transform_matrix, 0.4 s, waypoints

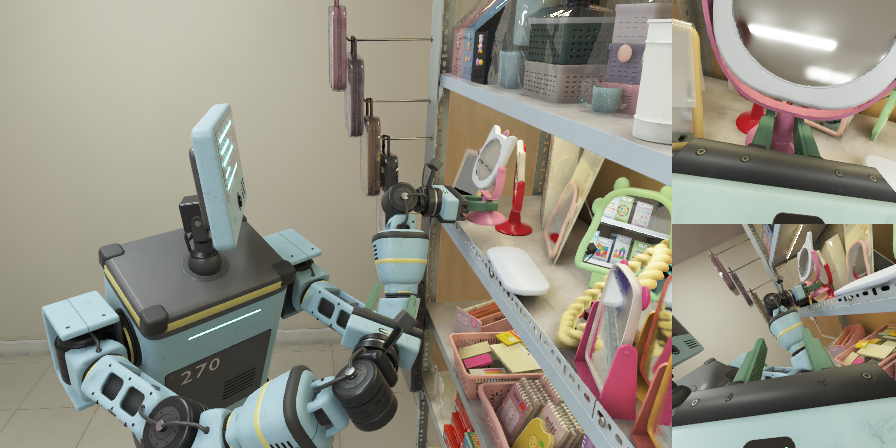R 497 129 1368, -52 83 19, 78 56 -28, 50. L 405 542 1415, 56 82 -9, 82 -57 0, 25. Camera 1012 -448 1795, -70 61 -36, 66 75 -1
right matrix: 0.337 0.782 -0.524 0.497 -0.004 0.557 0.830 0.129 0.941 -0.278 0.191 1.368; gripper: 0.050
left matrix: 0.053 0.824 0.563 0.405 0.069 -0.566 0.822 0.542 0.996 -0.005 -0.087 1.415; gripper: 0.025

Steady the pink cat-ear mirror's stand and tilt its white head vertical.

right matrix: 0.337 0.782 -0.524 0.497 -0.004 0.557 0.830 0.129 0.942 -0.278 0.191 1.368
left matrix: 0.038 0.831 0.556 0.391 0.054 -0.557 0.829 0.457 0.998 -0.002 -0.066 1.417; gripper: 0.000
